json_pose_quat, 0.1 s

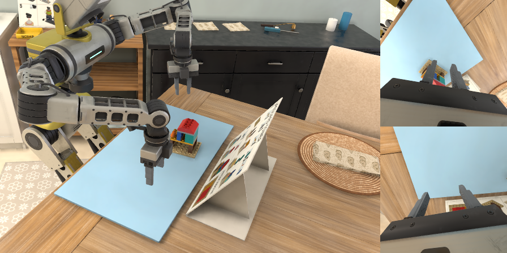R 489 -287 131, 0 0 -100, -5 100 0, 73. L 411 126 180, 6 4 -100, 86 51 7, 34. Base. Camera 796 -969 835, -24 78 -58, 93 35 8
{"right": {"position": [0.489, -0.287, 0.131], "rotation": [0.000, 0.024, -1.000, 0.000], "gripper": 0.073}, "left": {"position": [0.411, 0.126, 0.180], "rotation": [0.017, 0.492, 0.870, 0.033], "gripper": 0.034}, "base": [0.000, 0.000, 0.000]}

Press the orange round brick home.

{"left": {"position": [0.413, 0.116, 0.178], "rotation": [0.026, 0.562, 0.826, 0.039]}}
